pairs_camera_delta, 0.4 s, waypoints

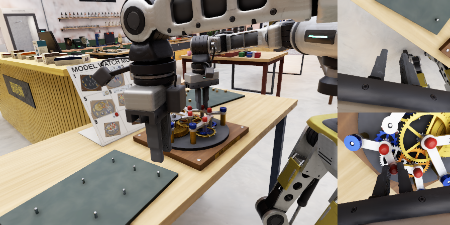R 120 -26 796, 7 93 35, -92 19 -33, 15. L -13 64 384, 7 93 36, 39 -36 85, 24. Base. Camera 363, -7 -93 -36

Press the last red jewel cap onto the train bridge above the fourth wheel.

R: position x=+0 y=-2 z=-1 rotation rx=+0.0 ry=+0.1 rz=+0.0 grip=+15 | L: position x=+0 y=+0 z=+0 | base forward=+0 left=+0 turn_left=+0.0
